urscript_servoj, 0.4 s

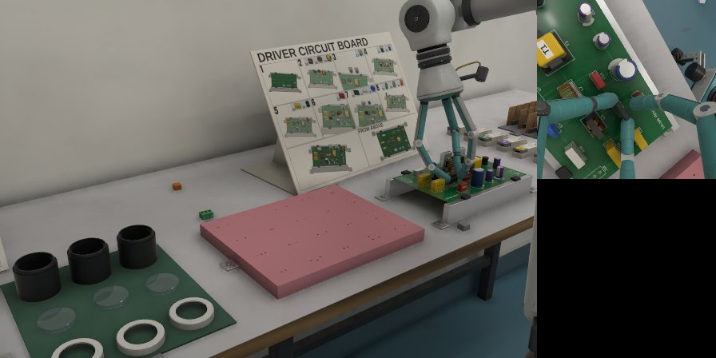R joints 86 103 -100 92 -87 93 77, 230 -590 61, -32 11 -94, -2 99 13, 17, tips 0 -17 200, 9 6 198, -15 10 199. Torso joints 349. Base. Camera 47 425 457, 46 -80 -38, -87 -50 0
servoj([1.4953, 1.7892, -1.7405, 1.6041, -1.5112, 1.6292, 1.3362])
rq_move(230)
set_thumb([0.000, -0.017, 0.200])
set_index([0.009, 0.006, 0.198])
set_middle([-0.015, 0.010, 0.199])
set_torso([0.349])
set_base([0.000, 0.000, 0.0000])

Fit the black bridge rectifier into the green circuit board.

servoj([1.4889, 1.7845, -1.7454, 1.6054, -1.5202, 1.6198, 1.3445])
rq_move(251)
set_thumb([0.000, -0.013, 0.198])
set_index([0.008, 0.005, 0.197])
set_middle([-0.011, 0.003, 0.197])
set_base([0.000, 0.000, -0.0004])
